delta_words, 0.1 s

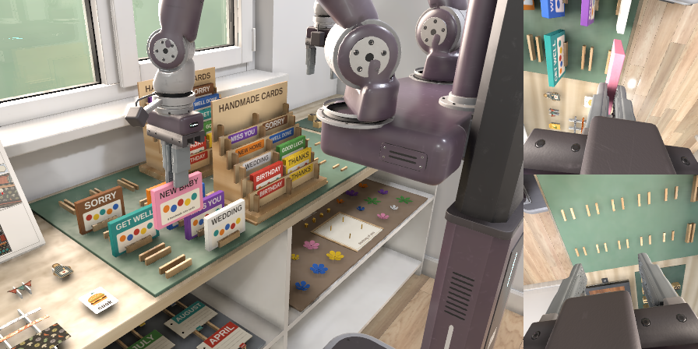R 175 268 1297, 0 100 0, -76 0 65, 70. L -147 338 725, -2 100 -3, 76 0 -64, 11. Base. Camera 1289, 0 42 91, 100 -1 0

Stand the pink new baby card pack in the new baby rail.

R right 0 tipaway 0 L right 19 up 15 away 45 tipaway 0 close 11 B500500500
